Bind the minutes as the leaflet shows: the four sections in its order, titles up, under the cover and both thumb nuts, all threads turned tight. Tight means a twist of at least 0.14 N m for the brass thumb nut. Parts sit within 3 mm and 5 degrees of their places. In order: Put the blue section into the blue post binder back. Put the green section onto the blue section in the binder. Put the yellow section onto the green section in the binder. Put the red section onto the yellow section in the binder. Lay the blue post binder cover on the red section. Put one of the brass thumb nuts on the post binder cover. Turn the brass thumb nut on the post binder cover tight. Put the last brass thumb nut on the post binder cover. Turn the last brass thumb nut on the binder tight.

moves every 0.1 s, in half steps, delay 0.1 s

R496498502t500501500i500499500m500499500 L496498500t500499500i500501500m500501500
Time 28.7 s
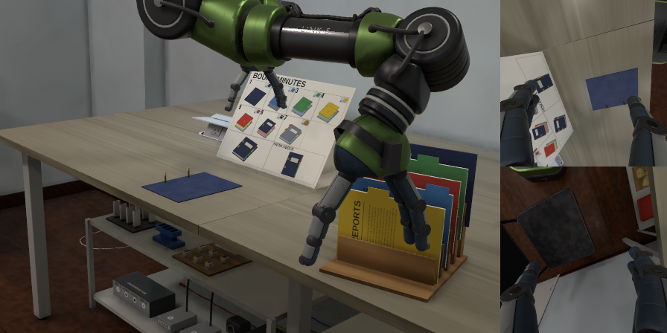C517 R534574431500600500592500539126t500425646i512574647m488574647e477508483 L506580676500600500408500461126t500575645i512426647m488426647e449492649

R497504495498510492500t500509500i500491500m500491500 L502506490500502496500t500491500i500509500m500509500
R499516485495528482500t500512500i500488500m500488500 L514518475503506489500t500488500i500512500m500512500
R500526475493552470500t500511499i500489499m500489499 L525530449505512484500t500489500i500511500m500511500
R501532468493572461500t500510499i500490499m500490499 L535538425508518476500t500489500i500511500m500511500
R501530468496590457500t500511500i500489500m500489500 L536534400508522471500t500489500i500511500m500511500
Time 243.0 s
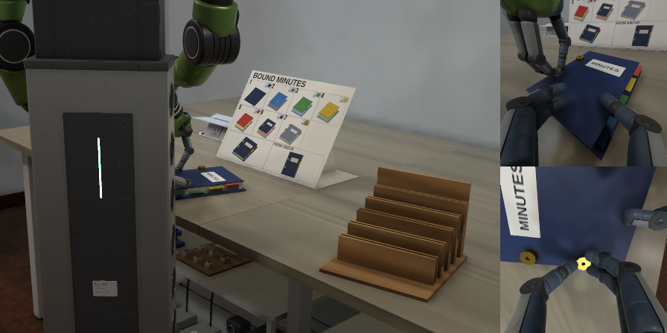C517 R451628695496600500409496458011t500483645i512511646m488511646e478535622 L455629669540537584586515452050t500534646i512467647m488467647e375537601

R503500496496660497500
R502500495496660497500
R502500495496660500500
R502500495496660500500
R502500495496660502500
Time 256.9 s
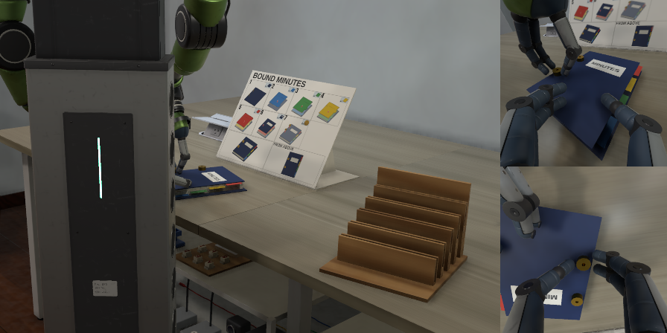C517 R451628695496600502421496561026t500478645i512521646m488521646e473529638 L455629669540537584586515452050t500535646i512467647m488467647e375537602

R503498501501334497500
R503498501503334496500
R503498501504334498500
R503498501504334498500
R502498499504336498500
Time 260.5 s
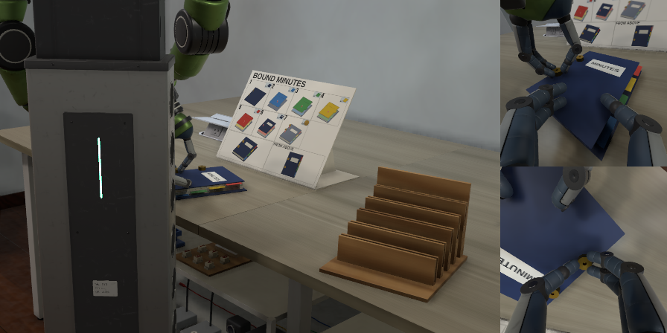C517 R452629696497600503413496549010t500486644i512513646m488511644e472529637 L455629669540537584586515452050t500534645i512467647m488467647e375537602

R495496496496666502500
R494496497496666502500
R495496498497666504500
R495496498497664504500
R496496500499664503500
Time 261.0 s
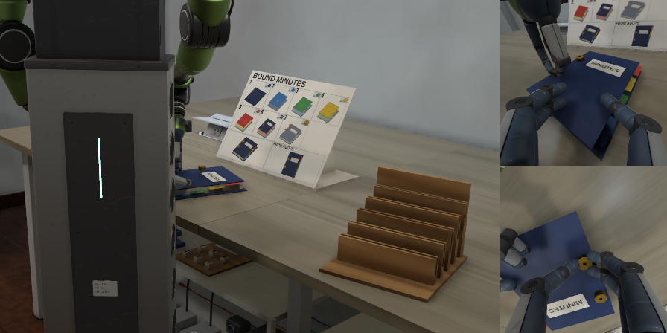C517 R452629695501600503517496599010t500486644i512513646m488511644e477529640 L455629669540537584586515452050t500534646i512467647m488467647e375537601

R496498500499666503500
R496498502499666503500
R496496502500666504500
R497496504502666504500t500517493i500486494m500491496
R499496503501664502500t500519492i500484493m500489496
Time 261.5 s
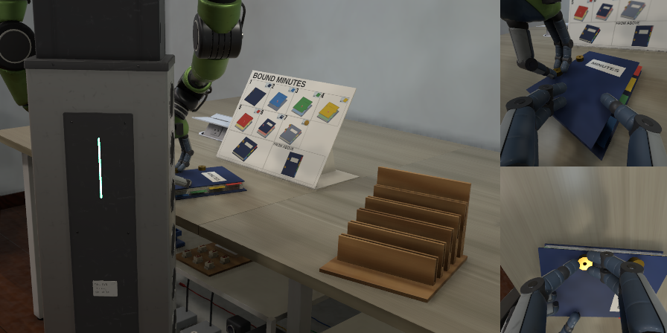C517 R451629695503600501592497539010t500486644i512513646m488512645e484534625 L455629669540537584586515452050t500534646i512467647m488467647e375537602

R499496503501662502500
R501498502501654502500
R501498502503636501500t500518492i500485493
R502498499503620501500t500517493m500490496
R502498499503604501500 Lt500503500
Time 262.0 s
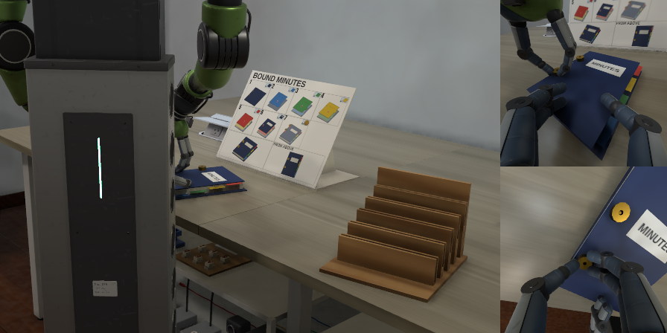C517 R451629696503600497580496440010t500486644i512513646m488512645e487537611 L455629669540537584586515452050t500534646i512467647m488467647e375537602

R500498500503574501500t500516493i500486494m500491496
R500498500503542501500t500515493i500487494m500492496
hold
R501496497502506499500t500510496i500490496m500496498
hold
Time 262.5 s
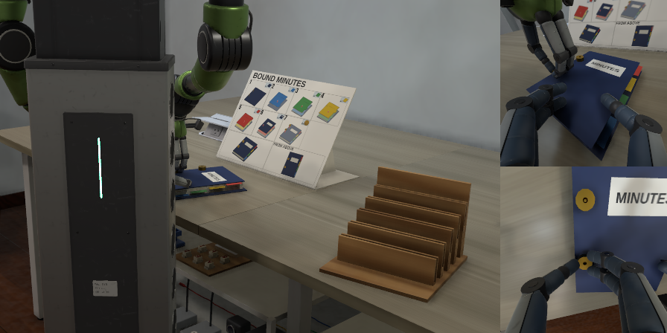C517 R451629696501600497550497414010t500486644i512514646m488512645e487537609 L455629669540537584586515452050t500534645i512467647m488467647e375537602

Rm500495498
hold
Rt500509497i500492497m500496499
R499494498t500503499i500497499m500498500
R501492497500496500500t500499500i500501500m500501500 Lt500503501
R501492497500478500500t500498500i500502500m500502500
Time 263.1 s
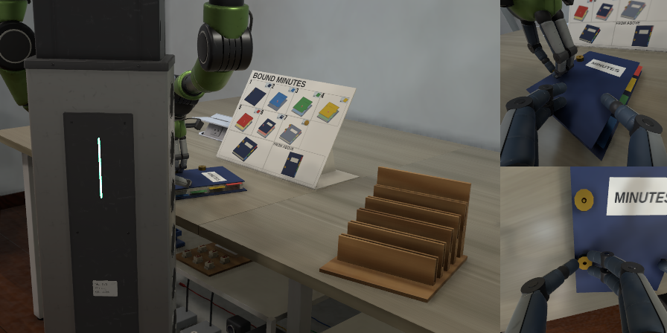C517 R451629696501600498550497413012t500484645i512514646m488513645e487537609 L455629669540537584586515452050t500534645i512467647m488467647e375537602

R501494497500454500500t500497500i500503500m500503500
R501498497499424498500t500496500i500504500m500504500
R499500498499400498500t500494500i500505500m500506501
R497500499500380500500t500495500i500505500m500506501
R496498502501366502500m500505501
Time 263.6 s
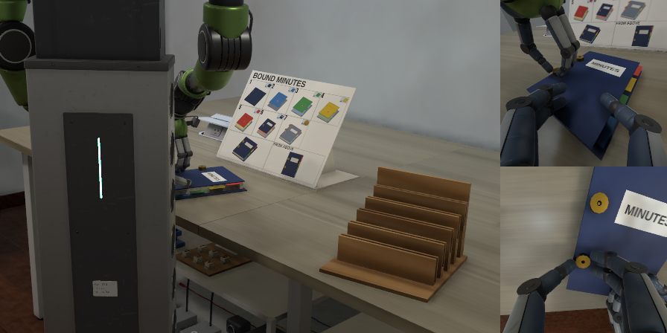C517 R451628695504600497580495440024t500478645i512520646m488518646e487537612 L455629669540537584586515452050t500534646i512467647m488467647e375537602

R496498502499356503500t500499500
R497498499499350503500
R499498498499348503500m500501500
R501498497499348503500
R501498497498350501500
